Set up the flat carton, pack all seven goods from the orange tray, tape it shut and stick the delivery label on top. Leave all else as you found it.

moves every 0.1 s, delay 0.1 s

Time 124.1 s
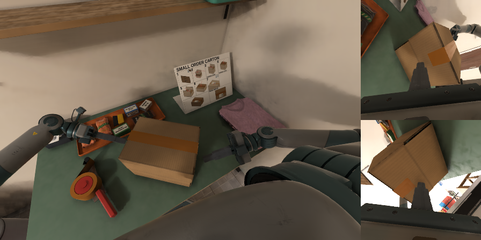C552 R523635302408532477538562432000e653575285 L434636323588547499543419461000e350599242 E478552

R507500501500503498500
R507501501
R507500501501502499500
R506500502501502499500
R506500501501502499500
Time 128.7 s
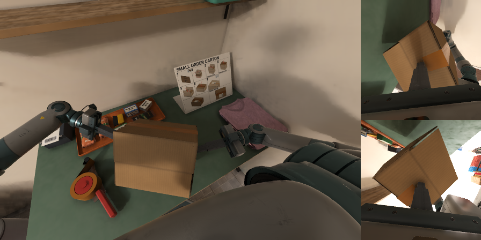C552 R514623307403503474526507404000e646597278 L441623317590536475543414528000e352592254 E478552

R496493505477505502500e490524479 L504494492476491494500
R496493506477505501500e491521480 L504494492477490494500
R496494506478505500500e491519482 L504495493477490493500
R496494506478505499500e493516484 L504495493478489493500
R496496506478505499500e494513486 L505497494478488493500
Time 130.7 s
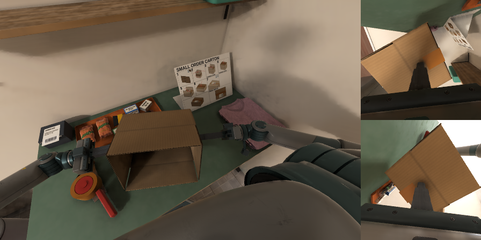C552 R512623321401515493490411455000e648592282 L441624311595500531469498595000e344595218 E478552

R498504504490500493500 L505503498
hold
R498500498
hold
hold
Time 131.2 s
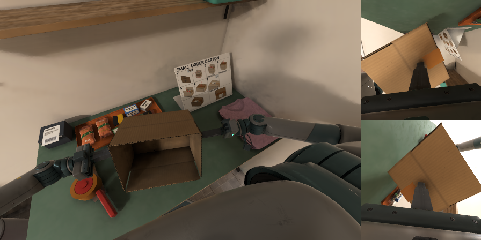C552 R512625324403523490481407467000e648584291 L441626311591504540460513591000e343593213 E478552

R497502501494499496500 L505502500494495499500
R496506504488498492500 L504505499487491498500
R496509507483497489500 L504508499481488498500
R496511509481496487500 L504510499479487498500
R496512509480496486500 L505512499477487498500
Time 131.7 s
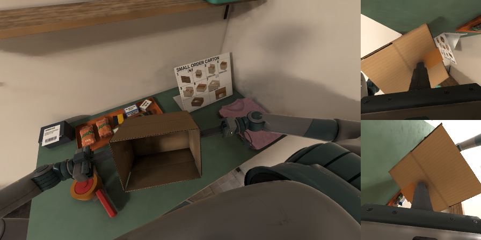C552 R512627325405528486476406476000e647582296 L440627311588507547453523585000e342591210 E478552

R496514509480496486500 L504513499477487498500
R495515509480496486500 L504514500476488497500
R495517508480495486500 L504515500476489497500
R495518508479495487500 L504517501476491497500
R494519508478495487500 L503518501475492497500
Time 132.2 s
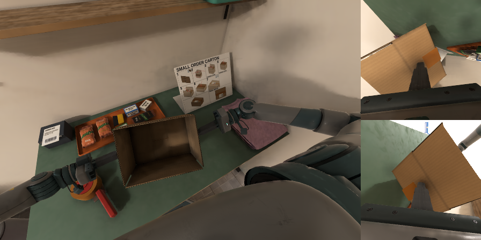C552 R511633330413540472458409501000e641585307 L440633311579522557441549564000e340586210 E478552

R494519507478495488500 L503519502475493497500
R494520507478495488500 L503519502475494497500
R494521506477495489500 L503520502475495496500
R494522504477496490500 L503521503475496495500
R494522503479497491500 L502522503477497495500
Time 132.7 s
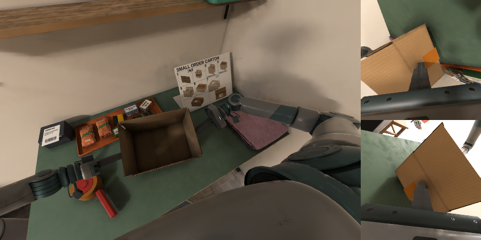C552 R511641334423543454443421523000e630595316 L440641311575538555438569538000e337576220 E478552

R494523502481498493500 L503523503480499495500
R495521501484498494500 L503522502484500496500
R495519499486499496500 L503519502487500496500
R496513498 L504512502491500497500
R497507497495500499500 L503506501
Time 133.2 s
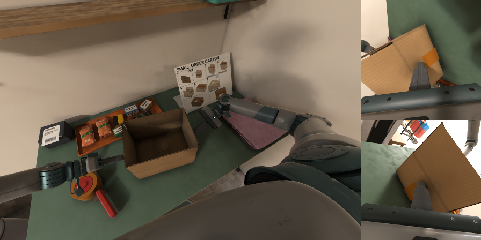C552 R510650336429537441434436539000e620604321 L440650312576546546442580515000e338570233 E478552

R501502498 L500502499
R507501500 L493501497
R518500506 L482501495
R528498515501500500500e508489501 L470500495500500501500
R531495529508501501500 L463499501499496506500
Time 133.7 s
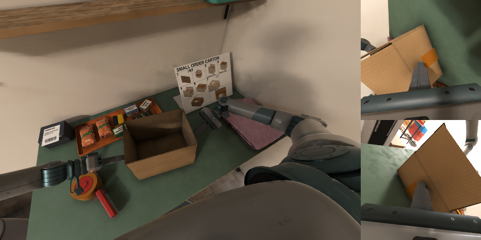C552 R512652336429535439433438542000e619605321 L438652312577547543443582512000e338569234 E478552

R526492541515502502500 L461498510498491512500
R512485551521503502500 L461494519496487517500
R496478557524503501540 L463490526495486519540
R480472557524503500540 L463483530494485520540
R469468554523502498540 L462480533493485519540
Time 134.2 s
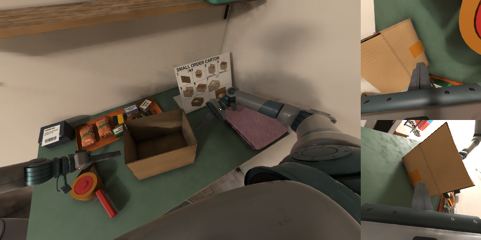C552 R519648353427545449436430531000e621599323 L423651316564559550431572502015e337556234 E478552

R466470545519502498540 L465478531493486517540e515441536
R468474535516501497540 L469480529493489514528e515452530
R470479528513500497528 L473481525492490512500e514461524
R469480526512499497500 L474482526492491511500e517464527
R465479526513498496500 L472481531490491511500e520462530
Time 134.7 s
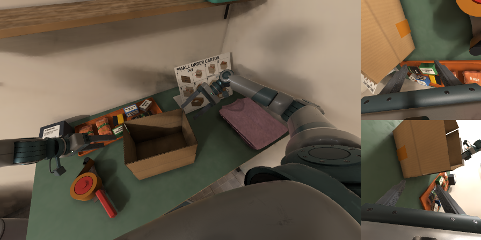C552 R507637370428558463434426514097e613596332 L410643328540575552418555483083e341534246 E478552

R461479528513498495500 L470481535489491512500e524462534
R459480528514497495500 L470482538488491511500e528464538
R458481527513497494500 L471484538487492510500e528472538
R457482526514496494500 L471487539486493509500e523489536
R452483527515494492500 L469492542483493509500e517513536
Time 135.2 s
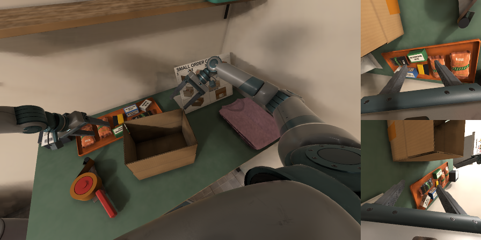C552 R492630381433568471429429498097e600593343 L398636342521587544414538465083e350520258 E478552

R446484529517492491500 L469499544480494509500e515532539
R442487529519489490500 L471509541478496508500e519545546
R442490529519488489500 L474519535477497508500e526552552
R445494527519487489500 L480531524477499508500e531558553
R452497523517487489500 L486536514478499508500e536553550
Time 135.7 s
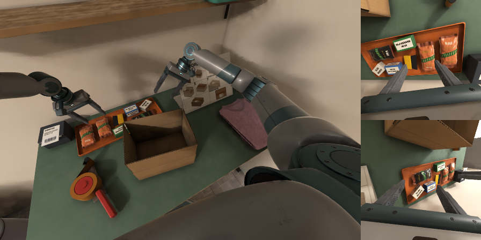C553 R471625392445581480423441475097e576586355 L385637360507598520414516452083e358530274 E478552

R468499515513491492500 L493529506485500506500e529539537
L497516501e518523522
hold
hold
hold
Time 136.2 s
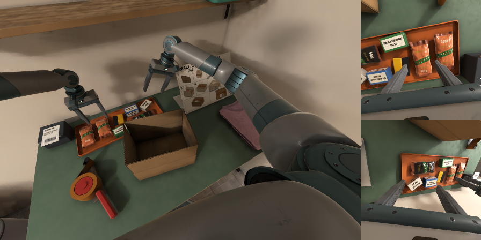C553 R459625398455588488422454457097e559580359 L382647363501600500413501450083e366544286 E478552

hold
hold
hold
R500499499
R500499499
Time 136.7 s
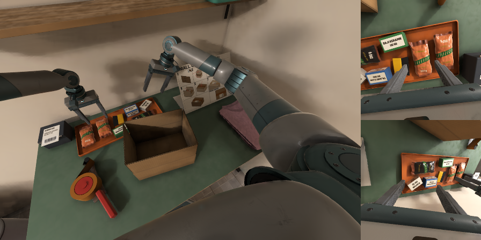C553 R459625399455588488422454457097e559580359 L382648363500600500413500450083e366544286 E478552

hold
hold
R497503501502497499500 L496520504500498500494
R493506503504494498500 L492540508500497500500
R490509504506492497500 L493554507
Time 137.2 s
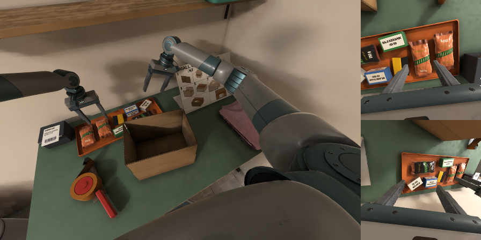C553 R458625399455589488422455456097e558580359 L381650364500600500414500449077e366545287 E478552

R489511505507492496500 L495554504500498500500e517541515
R488511505507492495500 L498541501e514530511
R488509505508492496500 L500527499e510520506
R488508505508492496500 L501512499501500501500e506514504
R487509505508492496500 L501505498501500501460e504508503
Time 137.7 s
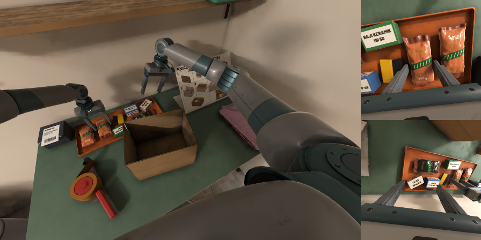C553 R453630401461592492426464443097e551579359 L379667365501600499415500447077e371557291 E478552

R487509505507492496500 L501501499501500501460
R487510505507492496500 L500500499500500500469
R488510506507492496500
R488510506508492496500
R488510506508492495500
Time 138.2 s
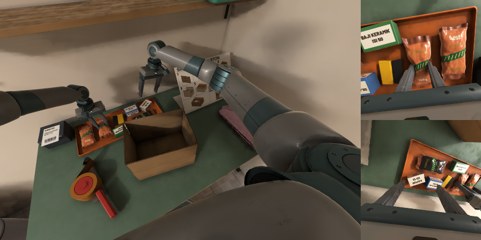C553 R448634404467594496431473432097e542578359 L379669366500600500415500447039e371559291 E478552

R488510505508492495500 L501497499500500500495
R489510505507492496500 L501485499
R490511504507492496500 L502470499501500500500
R492511504507492496500 L504453500506503500500
R493511503508492496500 L507441499511505500500e476457477
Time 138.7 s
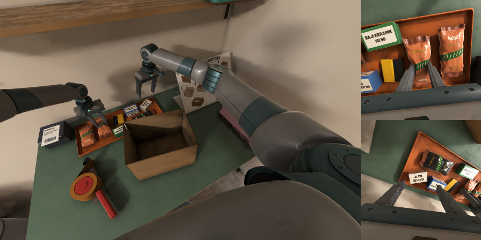C553 R444639406473596502438484423097e535577358 L380664365500600500415500447038e371557290 E478552

R495511502508492496500 L512433497514507500500e474450472
R496512502508492496500 L517430495515508500500e476450470
R497514502507492496500 L524430492513507500500e481454472
R498514502507492496500 L529432490512507500500e486456474
R499509502 L534435487510506500500
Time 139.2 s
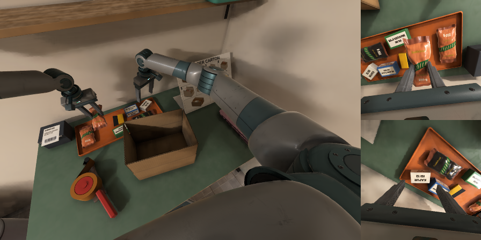C553 R441644408478597509447496415097e530578357 L385638365500598519410508456037e361537279 E478552

L538438485509506501500
L543442482508505501500
R501499499 L547445480506505501500e504465489
L551450478505505500500e509465494
L554455477503504501500e513467499
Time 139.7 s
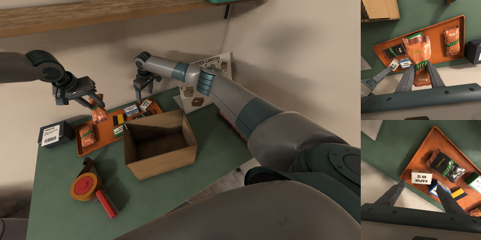C553 R441646408479597512450500413097e529578357 L401615359501595531407512465037e358521271 E478552

L558462475501504501500e517470505
L560468473499503501500e521473510
L563475471498503501500e527474516
L565481470496502500500e531476520
L566487469494502501500
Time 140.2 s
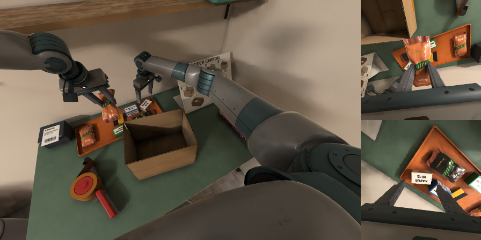C553 R441646408479597512450500413097e528578357 L424601349501595532406511469037e365507272 E478552

L567493469493502501500
L567501468491501501500
L567507469490501500500
L566514469488501500500e549501539
L565520470486500500500e552508541
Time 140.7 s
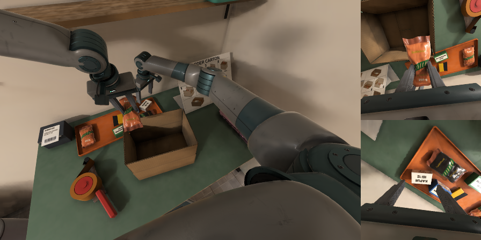C553 R441646408479597512450500413097e528578357 L448600338500597523405507470037e381500283 E478552

L563527472484500500500e553517543
L559530475483499500500e550525541
L542523482487500500500
L523513490
hold
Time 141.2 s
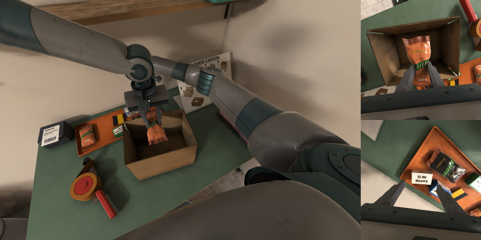C553 R440646408479597512450500413097e528578356 L472611328499600501405500469037e401505299 E478552

L502499497
hold
hold
hold
hold
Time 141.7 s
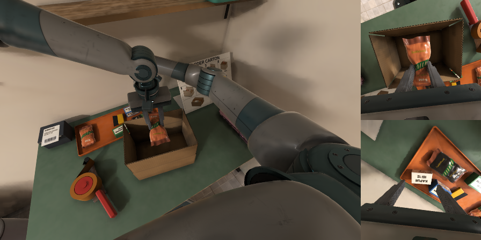C553 R441646408479597512450500413097e528578357 L474612328500600500405500469037e403506300 E478552

R500498498
L500499499
hold
R501499498
hold
L500498499
hold
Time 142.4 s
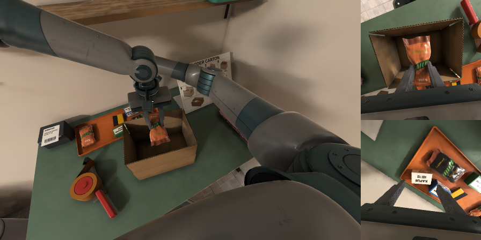C553 R441646408479597512450500413097e528578357 L474612328500600500405500469037e403507300 E478552

L500509499
L500529499
L500549499
L500560499e507538518
L500563499e508541518
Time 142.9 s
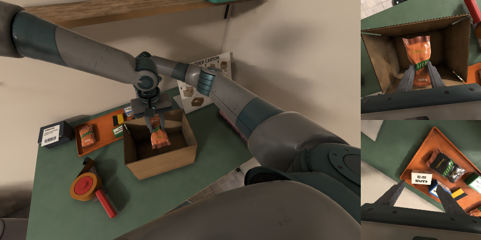C553 R441646408479597512450500413097e528578357 L474622328500600499405499469037e403511303 E478552

L500564498e509543517
L500564498e509546516
L501565497e508547514
L500565498e510550513
L500565498e510551511
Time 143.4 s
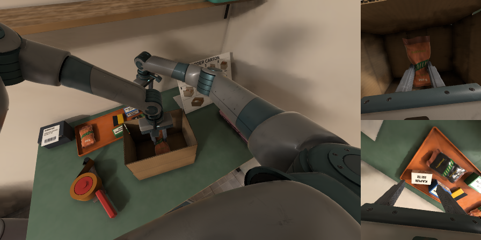C553 R441646408479597512450500413097e528578357 L474645328500600499405499469037e407528310 E478552

R500498499 L500556498e507546508
L500542498e501540504
L500525499e497532501
L500512499e493523499
L500505499500500500540e492516498
